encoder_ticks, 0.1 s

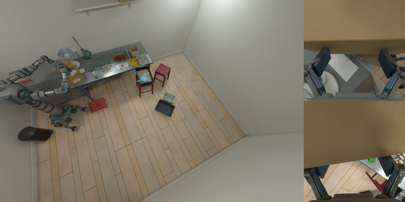R joints 72 61 -45 91 -98 95 -55, 559 -398 1019, 30 19 -94, 94 -20 26, 91. L joints 80 -11 -47 46 77 -78 119, 603 -205 1009, -1 -69 -72, -96 21 -19, 95. Torso joints 320. Base. Camera -204 -1746 2327, 40 4 -92, 21 -98 5
2864,2745,1533,3088,935,3125,1418,91,2953,1923,1510,2568,2929,1165,3397,95,320,0,0,2048

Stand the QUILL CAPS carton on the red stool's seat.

2870,2734,1534,3093,941,3123,1429,90,2953,1915,1509,2581,2924,1178,3416,87,320,0,0,2048
